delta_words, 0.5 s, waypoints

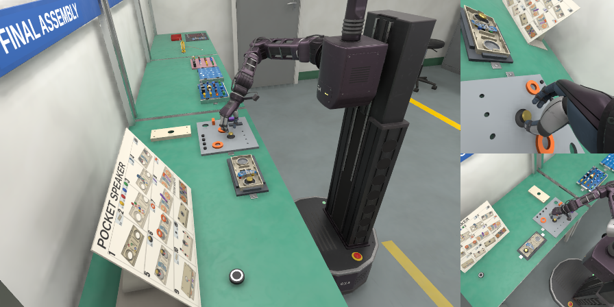R -28 579 1052, 0 100 0, -76 0 -65, 32, tips 13 17 104, 19 61 105, 6 62 105, -8 34 55, -18 33 50. Base. Camera 624, -3 56 83, 100 5 0

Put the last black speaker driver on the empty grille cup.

R down 24 cw 1 open 1t500500500i500500500m500500500l500500500 B500500500
